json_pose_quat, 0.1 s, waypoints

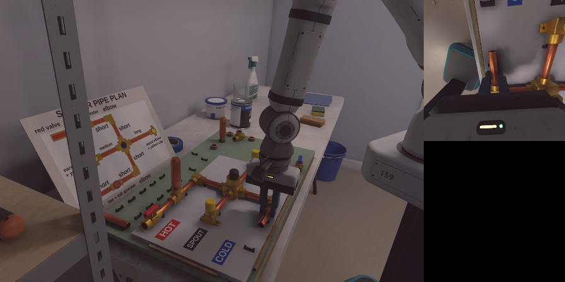R 401 -176 71, -1 -1 -100, 53 -85 0, 14. Base. Camera 832 246 509, -49 -77 -40, -85 52 3
{"arm": {"position": [0.401, -0.176, 0.071], "rotation": [0.002, 0.962, 0.274, -0.006], "gripper": 0.014}, "base": [0.000, 0.000, 0.000]}

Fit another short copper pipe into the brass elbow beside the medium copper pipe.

{"arm": {"position": [0.391, -0.181, 0.071], "rotation": [0.002, 0.963, 0.270, -0.009], "gripper": 0.000}, "base": [0.001, 0.000, 0.000]}
